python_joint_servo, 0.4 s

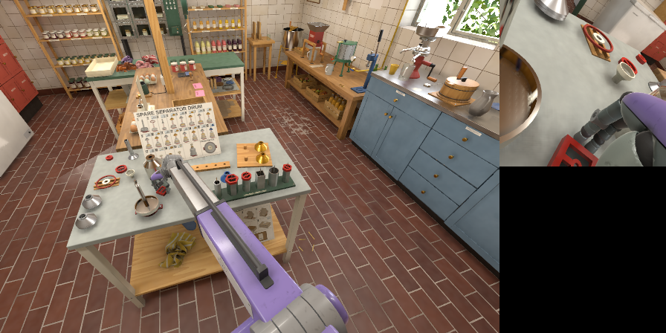R joints 1 80 274 26 -51 -45, 878 58 17, 0 0 -100, 84 54 0, 45, tips 15 16 122, 23 77 123, 6 75 123, -8 31 78, -18 33 70. Torso joints 686. Base. Camera 26 123 833, 61 -43 -67, -57 -82 0
arm.servo_j([0.021, 1.400, 0.274, 0.450, -0.896, -0.790])
arm.gripper.move(0.045)
arm.move_thumb(0.015, 0.016, 0.122)
arm.move_index(0.023, 0.077, 0.123)
arm.move_middle(0.006, 0.075, 0.123)
arm.move_ring(-0.008, 0.031, 0.078)
arm.move_little(-0.018, 0.033, 0.070)
torso.move(0.686)
base.move(0.000, 0.000, 0.000)

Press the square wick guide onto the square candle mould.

arm.gripper.move(0.034)
arm.move_thumb(0.016, 0.026, 0.120)
arm.move_index(0.023, 0.069, 0.122)
arm.move_middle(0.006, 0.068, 0.121)
arm.move_ring(-0.008, 0.030, 0.076)
arm.move_little(-0.017, 0.032, 0.069)
